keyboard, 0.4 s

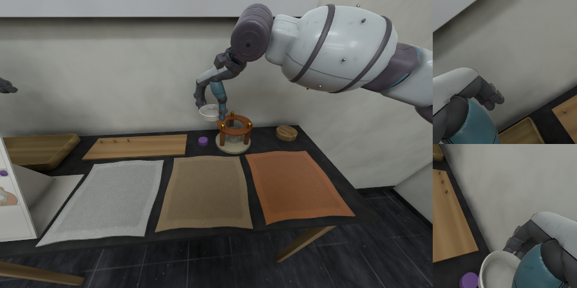R -18 254 462, 0 100 0, -70 0 71, 81, tips 22 7 153, 30 108 154, 6 108 155. L -597 155 346, 0 100 0, 9 0 -100, 119, tips 21 13 152, 30 -130 154, 6 -130 154. Base. Head -5 42. Camera 414, 0 67 74, 100 0 0

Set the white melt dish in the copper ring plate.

R> d46 r1 w3 x15 thumb -1 0 0
